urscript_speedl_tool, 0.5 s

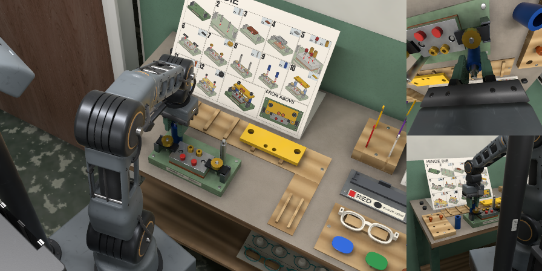R -51 1063 869, 0 100 -1, -87 0 49, 26. Base. Camera 1152, 1 78 62, 100 -1 0

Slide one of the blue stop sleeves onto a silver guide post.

speedl(in_tool([0.000, -0.001, 0.018, -0.02, 0.00, 0.00]), a=5)
rq_move(144)
set_base([0.000, 0.000, 0.000])
